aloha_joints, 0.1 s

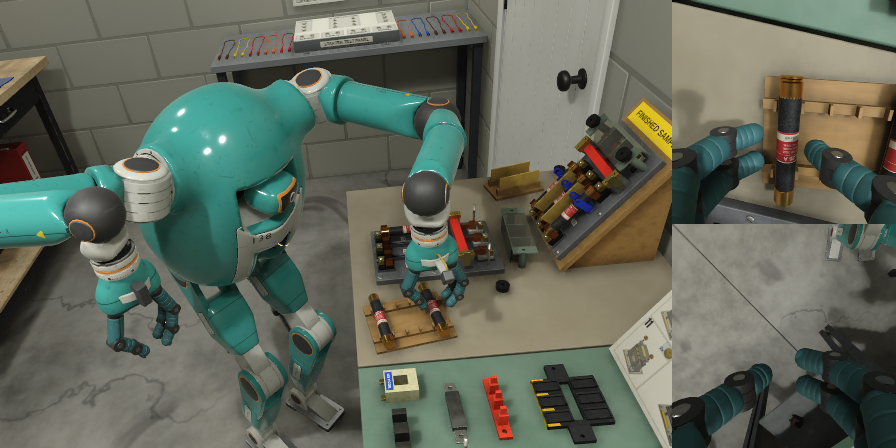R joints 105 121 -65 126 116 -95 -60, 331 -405 173, 0 0 -100, -5 100 0, 17, tips 0 -17 145, 12 16 146, -12 16 147. L joints 110 33 -68 75 85 -97 118, 560 12 58, 4 6 -100, -61 -79 -7, 30, tips 0 24 146, 12 -23 147, -12 -22 147. Torso joints 409. Base. Camera 964 -596 772, -59 56 -59, 74 66 -11
[1.917, 0.568, -1.195, 1.305, 1.486, -1.697, 2.057, 0.24, 0.000, 0.024, 0.146, 0.012, -0.023, 0.147, -0.012, -0.022, 0.147, 1.836, 2.111, -1.140, 2.191, 2.019, -1.661, -1.055, 0.13, 0.000, -0.017, 0.145, 0.012, 0.016, 0.146, -0.012, 0.016, 0.147, 0.409, 0.000, 0.000, 0.000]

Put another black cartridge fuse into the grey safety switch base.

[1.915, 0.570, -1.195, 1.309, 1.484, -1.694, 2.055, 0.24, 0.000, 0.024, 0.146, 0.012, -0.024, 0.146, -0.012, -0.022, 0.147, 1.836, 2.111, -1.140, 2.191, 2.019, -1.661, -1.055, 0.13, 0.000, -0.017, 0.145, 0.012, 0.016, 0.146, -0.012, 0.016, 0.147, 0.409, 0.000, 0.000, 0.000]
